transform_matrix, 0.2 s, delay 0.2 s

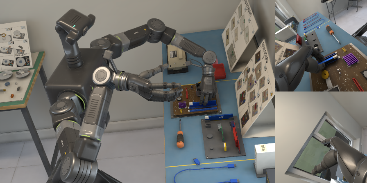R 457 -267 651, 87 49 1, 49 -87 -5, 96, tips 15 -12 123, 21 106 124, 4 106 125, -13 107 122, -28 104 102. L 429 354 51, -21 -4 -98, -22 97 1, 3, tips 15 -38 124, 24 -56 125, 6 -56 125, -10 -42 56, -22 -42 51. Base. Camera 751 -1354 1435, -29 76 -59, 96 24 -16
right matrix: 0.020 0.486 0.874 0.457 -0.046 -0.872 0.487 -0.267 0.999 -0.050 0.005 0.651; gripper: 0.096; thumb: 0.015 -0.012 0.123; index: 0.021 0.106 0.124; middle: 0.004 0.106 0.125; ring: -0.013 0.107 0.122; little: -0.028 0.104 0.102
left matrix: -0.951 -0.223 -0.214 0.429 -0.220 0.975 -0.042 0.354 0.218 0.007 -0.976 0.051; gripper: 0.003; thumb: 0.015 -0.038 0.124; index: 0.024 -0.056 0.125; middle: 0.006 -0.056 0.125; ring: -0.010 -0.042 0.056; little: -0.022 -0.042 0.051
base: 0.000 0.000 0.000

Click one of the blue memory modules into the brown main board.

right matrix: 0.019 0.486 0.874 0.456 -0.047 -0.872 0.487 -0.267 0.999 -0.050 0.006 0.651
left matrix: -0.951 -0.223 -0.214 0.429 -0.219 0.975 -0.041 0.354 0.218 0.007 -0.976 0.049; gripper: 0.000; thumb: 0.017 -0.057 0.116; index: 0.022 -0.046 0.121; middle: 0.005 -0.047 0.120; little: -0.021 -0.041 0.052
